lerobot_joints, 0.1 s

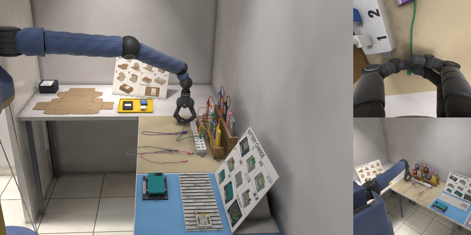R joints 82 70 -123 42 -58 26 -17, 578 -1041 14, 1 0 -100, 3 100 0, 0, tips 0 -13 158, 15 8 159, -15 10 160. Torso joints 852. Base. Camera -1539 -1182 1012, 91 8 -42, 10 -99 3
{"j1.pos": 82.2, "j2.pos": 69.9, "j3.pos": -123.2, "j4.pos": 42.4, "j5.pos": -57.5, "j6.pos": 26.4, "j7.pos": -16.7, "grip.pos": 0, "thumb_x.pos": 0.0, "thumb_y.pos": -12.9, "thumb_z.pos": 157.9, "index_x.pos": 15.2, "index_y.pos": 7.7, "index_z.pos": 159.1, "middle_x.pos": -15.2, "middle_y.pos": 10.3, "middle_z.pos": 160.0, "t1.pos": 851.9, "forward.pos": 0.0, "left.pos": 0.0, "turn_left.pos": 0.0}

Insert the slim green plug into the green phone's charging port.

{"j1.pos": 86.5, "j2.pos": 72.3, "j3.pos": -123.4, "j4.pos": 46.6, "j5.pos": -59.4, "j6.pos": 22.0, "j7.pos": -18.7, "grip.pos": 0, "thumb_x.pos": 0.0, "thumb_y.pos": -10.9, "thumb_z.pos": 157.1, "index_x.pos": 15.2, "index_y.pos": 7.8, "index_z.pos": 158.8, "middle_x.pos": -15.2, "middle_y.pos": 8.2, "middle_z.pos": 158.8, "t1.pos": 852.1, "forward.pos": 0.0, "left.pos": 0.0, "turn_left.pos": 0.0}
